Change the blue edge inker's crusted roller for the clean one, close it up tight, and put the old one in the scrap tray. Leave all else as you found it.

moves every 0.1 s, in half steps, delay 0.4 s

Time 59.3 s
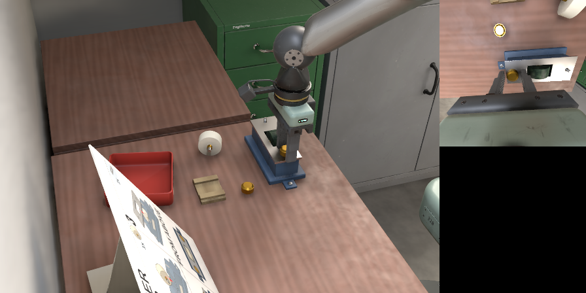C539 R532681472500600500470500595035e608576460

hold
R500500500500472500500
R500500500500430500500
R500500500500406500500
R500500500500398500500
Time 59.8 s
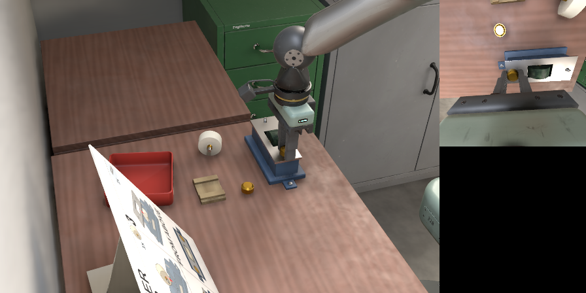C539 R532681472500600500470500596023e608576460

R500500500499398502500
R500500500499398502500
R500500500500398500500
R501500498500398500500
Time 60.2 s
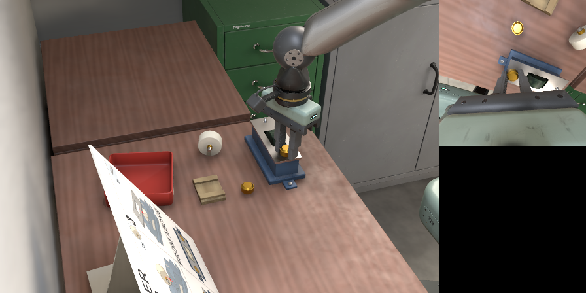C539 R532681472500600500425500567023e608576461

R501500498500398500500
R503500499500398500500
R503500499500398500500
R503500499500398500500
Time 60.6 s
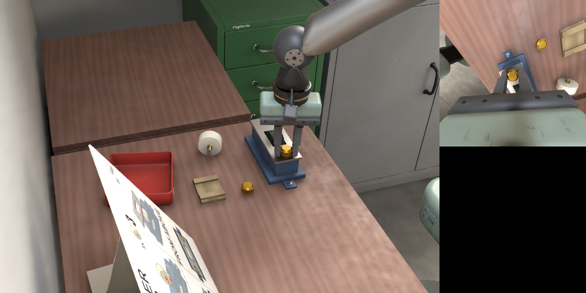C539 R532681472500600500400500494023e609576462

R503500499500398500500
R503500499500398500500
R503500499500396500500
R502500501500398500500
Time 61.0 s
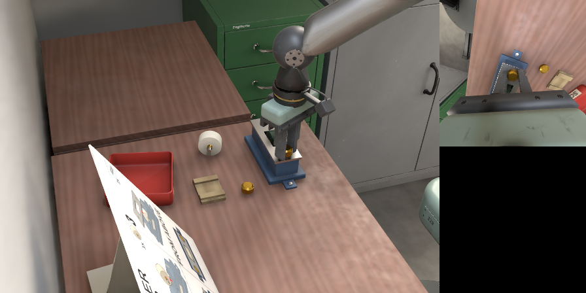C539 R531681472500600500433500425023e609576463

R502500501500398500500
R504500501500398500500
R504500501500398500500
R502500501500398500500
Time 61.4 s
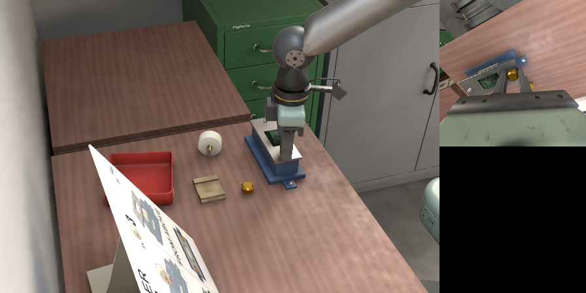C539 R531681472500600500506500400023e609576465

R502500501500398500500
R502500501500398500500
R501500503500398500500
R501500503500398500500
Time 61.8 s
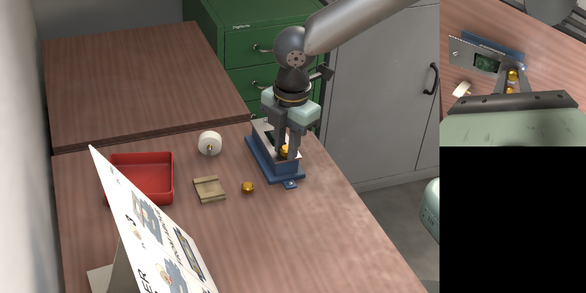C539 R531681472500600500575500434023e609576466

R501500503500398500500
R501500503500398500500
R501500503500398500500
R501500503500398500500
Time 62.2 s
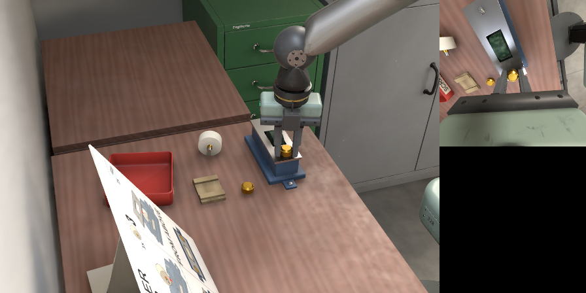C539 R532681472500600500600500506023e609576467

R499500502500424500500
R499500502500468500500
hold
R499500502500500500500
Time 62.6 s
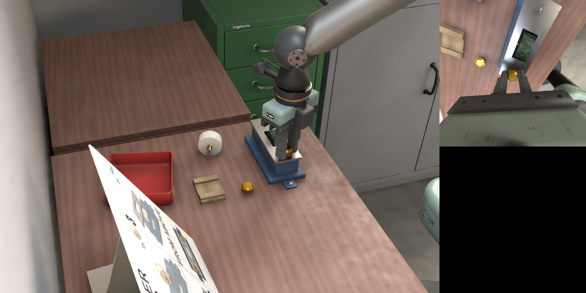C539 R532681472500600500573500568023e610576468

hold
R499500502500500500512
hold
hold
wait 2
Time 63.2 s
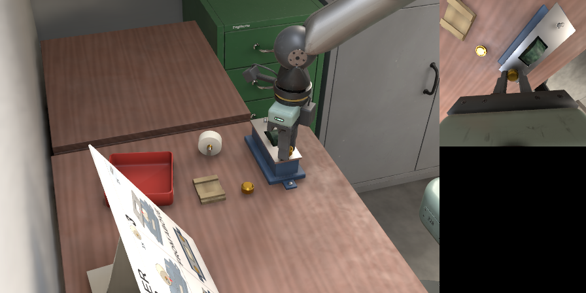C539 R532681472500600500546500589023e610576469

R500500500500528500500
R501500498500570500500
R501500498500594500500
R500500500500602500500
R500500500500602500500
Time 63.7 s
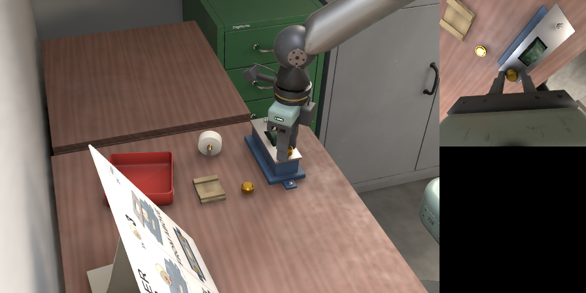C539 R532681472500600500546500589035e610576469

R500500500500602500500
R500500500501602498500
R500500500501602498500
R500500500500602500500
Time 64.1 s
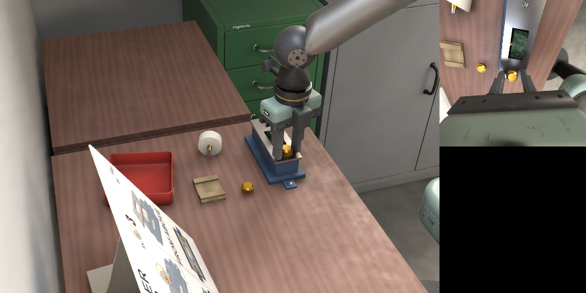C539 R532681472500600500590500543035e610576468

R500500500500602500500
R500500500500602500500
R500500500500602500500
R500500500500602500500
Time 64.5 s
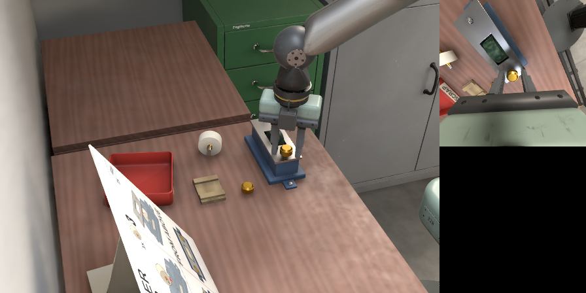C539 R532681472500600500594500467035e609576466

R500500500500602500500
R500500500500602500500
R500500500500602500500
R500500500500602500500
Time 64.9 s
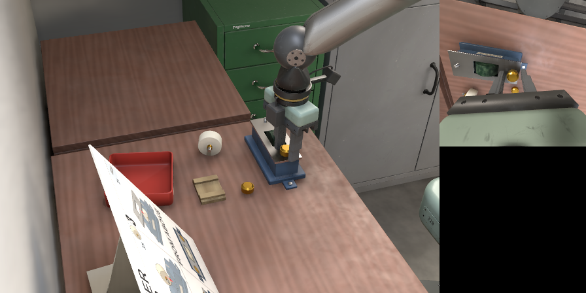C539 R532681472500600500543500410035e609576465

R500500500500602500500
R500500500500602500500
R500500500500602500500
R500500500500602500500
